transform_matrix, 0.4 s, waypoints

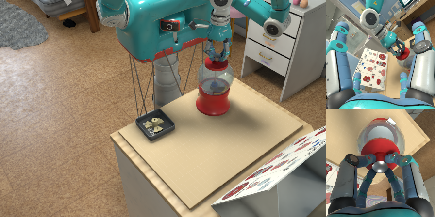R 461 -71 238, 2 1 -100, 4 100 1, 27, tips 0 -21 123, 19 0 123, 0 19 123, -21 0 122. L 375 119 409, 35 -93 -7, -94 -35 0, 126, tips 0 73 123, 73 0 123, 0 -73 123, -73 0 123. Camera 1170 -707 863, -64 37 -68, 53 85 -4
right matrix: -0.999 0.036 0.019 0.461 0.036 0.999 0.006 -0.071 -0.019 0.007 -1.000 0.238; gripper: 0.027; thumb: 0.000 -0.021 0.123; index: 0.019 0.000 0.123; middle: 0.000 0.019 0.123; ring: -0.021 0.000 0.122
left matrix: 0.023 -0.935 0.354 0.375 -0.067 -0.355 -0.933 0.119 0.998 -0.002 -0.070 0.409; gripper: 0.126; thumb: 0.000 0.073 0.123; index: 0.073 0.000 0.123; middle: 0.000 -0.073 0.123; ring: -0.073 0.000 0.123

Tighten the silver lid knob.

right matrix: -0.757 -0.653 0.016 0.461 -0.653 0.757 0.002 -0.072 -0.013 -0.009 -1.000 0.238; gripper: 0.036; thumb: 0.000 -0.024 0.124; index: 0.025 0.000 0.123; middle: 0.000 0.025 0.123; ring: -0.025 0.000 0.122
left matrix: 0.023 -0.935 0.354 0.375 -0.067 -0.354 -0.933 0.118 0.998 -0.002 -0.070 0.410
